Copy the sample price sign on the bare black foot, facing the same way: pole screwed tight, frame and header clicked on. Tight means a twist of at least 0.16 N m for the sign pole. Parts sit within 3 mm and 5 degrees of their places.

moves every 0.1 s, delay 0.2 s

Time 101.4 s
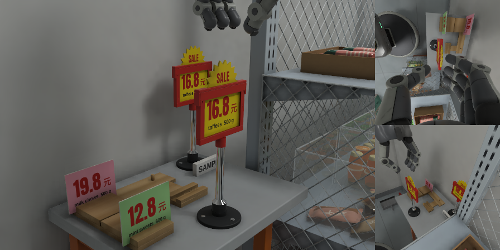C516 R514503408491599509428488568031t500471676i530526678m500526678r470526678e588467338

done
